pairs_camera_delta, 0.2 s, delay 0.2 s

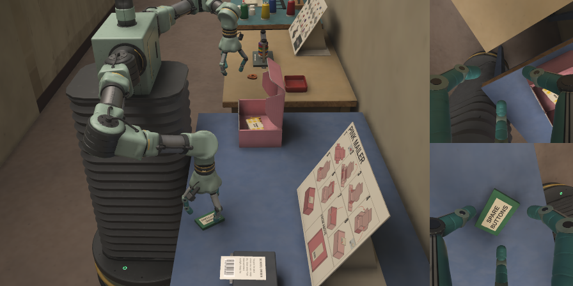R -24 202 1419, 3 84 55, -55 -44 71, 84, tips 0 -50 147, 44 25 147, -43 25 147. L 67 -316 1981, 4 84 54, 100 0 -6, 69, tips 0 43 144, 37 -21 144, -37 -21 144. Base. Camera 980, -4 -84 -54

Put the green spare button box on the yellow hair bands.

R: position x=+1 y=+22 z=+15 rotation rx=+0.0 ry=+0.1 rz=-0.2 grip=+8 thumb thumb_x=+0 thumb_y=-5 thumb_z=+0 index index_x=+3 index_y=+2 index_z=+0 middle middle_x=-3 middle_y=+2 middle_z=+0 | L: position x=+0 y=+0 z=+0 grip=-1 thumb thumb_x=+0 thumb_y=-1 thumb_z=-1 index index_x=+1 index_y=+0 index_z=+1 middle middle_x=+0 middle_y=-1 middle_z=+0 | base forward=+0 left=+0 turn_left=+0.0
